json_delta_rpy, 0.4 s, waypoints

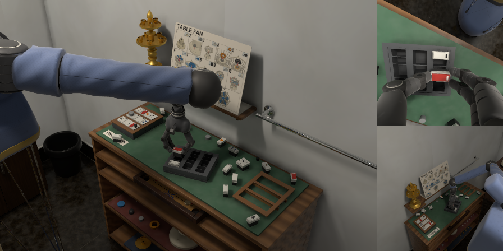R 696 -311 102, -1 3 -100, -33 94 3, 38, tips 0 -30 176, 15 31 178, -15 31 177. Base. Camera -388 -1335 1238, 62 55 -56, 66 -75 -1

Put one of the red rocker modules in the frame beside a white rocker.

{"arm": {"position": {"x": 0.4, "y": -0.6, "z": -22.9}, "rotation": {"roll": 0.5, "pitch": -0.1, "yaw": 0.0}, "grip": 0.15, "thumb": {"thumb_x": 0.0, "thumb_y": 16.6, "thumb_z": -5.1}, "index": {"index_x": 0.0, "index_y": -13.2, "index_z": -3.5}, "middle": {"middle_x": 0.0, "middle_y": -13.7, "middle_z": -3.8}}}
